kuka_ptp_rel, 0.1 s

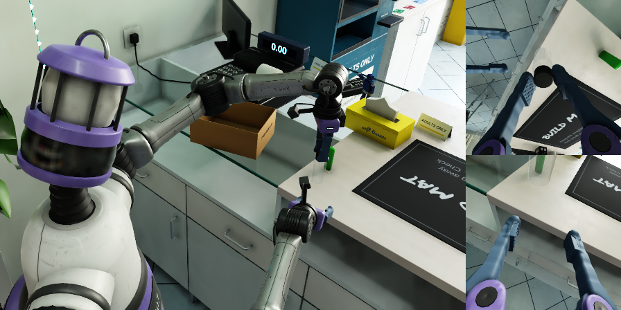R joints 63 -13 -62 68 -137 45 8, 554 277 77, 42 79 -46, 88 -47 -1, 64. L joints 106 45 -86 71 -87 107 -153, 575 365 193, 5 3 -100, -1 100 3, 25. Torso joints 268. Camera 274 -612 877, 6 81 -58, 100 -4 4

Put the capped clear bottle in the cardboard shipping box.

R: PTP_REL {A1 1.97, A2 0.01, A3 0.13, A4 0.69, A5 1.34, A6 5.37, A7 1.22}
L: PTP_REL {A1 1.02, A2 3.96, A3 0.28, A4 3.87, A5 -2.02, A6 -0.69, A7 7.42}
L: GRIP(17.3)
